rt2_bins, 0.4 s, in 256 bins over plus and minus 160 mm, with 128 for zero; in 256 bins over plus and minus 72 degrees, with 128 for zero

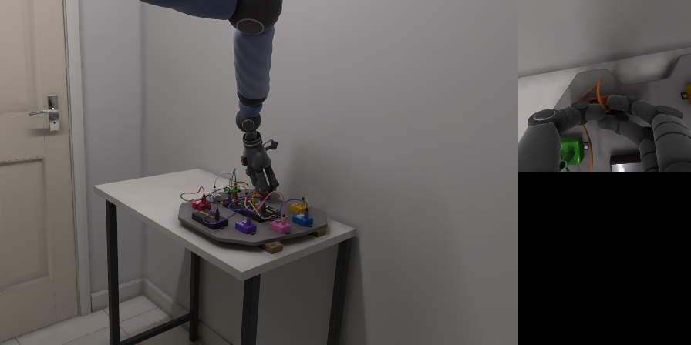R 878 -522 873, 36 -8 -93, -54 -83 -14, 0, tips 0 -10 156, 15 13 159, -15 -1 155. Base. Camera -452 -1096 1335, 88 39 -27, 42 -91 6

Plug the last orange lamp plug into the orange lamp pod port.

0 126 128 123 128 126 128 255 128 128 128 128 128 128 128 128 128 128 128 128
